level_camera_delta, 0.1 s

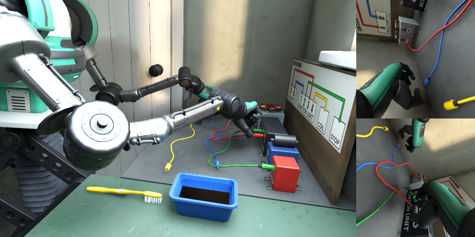R 241 274 697, 59 80 13, 20 -31 93, 6, tips 17 31 107, 18 62 108, 6 43 74, -10 40 66, -21 39 60. L 146 284 983, 9 75 65, -99 0 13, 14, tips 17 -26 107, 17 -67 108, 6 -43 74, -10 -40 66, -22 -39 60. Base. Camera 329, 0 32 95, 100 -1 0

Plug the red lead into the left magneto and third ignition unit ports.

R502513504500500500501t500500500i500499500m500500500r500500500l500500499 L500500500500500500501t500500500i500500500m501500501r500500500l501501499 B500500500
